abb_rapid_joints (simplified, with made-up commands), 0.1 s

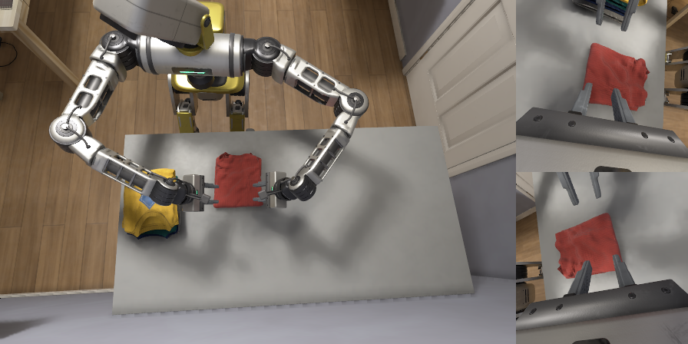R joints 97 19 -103 84 -55 54 -36, 448 66 926, -14 56 -81, 99 3 -15, 39. L joints 89 63 -92 97 -58 72 -58, 437 209 926, -8 -58 -81, -99 -3 12, 36. Torso joints 363. Base. Camera 630 178 1902, -26 3 -96, -2 100 4
T_ROB_R: MoveAbsJ [96.5,18.6,-103.0,84.3,-55.2,54.3,-35.8], v10, fine, tool0;
T_ROB_R: g_MoveTo 39.0;
T_ROB_L: MoveAbsJ [88.9,62.5,-92.4,97.1,-57.5,71.7,-57.9], v10, fine, tool0;
T_ROB_L: g_MoveTo 36.0;
Set_torso [362.6];
Set_base [0.0,0.0,0.0];

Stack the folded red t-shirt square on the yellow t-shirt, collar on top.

T_ROB_R: MoveAbsJ [92.0,14.9,-102.4,76.8,-54.1,56.6,-41.1], v300, fine, tool0;
T_ROB_L: MoveAbsJ [85.9,59.4,-93.3,91.6,-56.8,71.6,-58.9], v300, fine, tool0;
Set_base [-0.1,0.0,0.0];
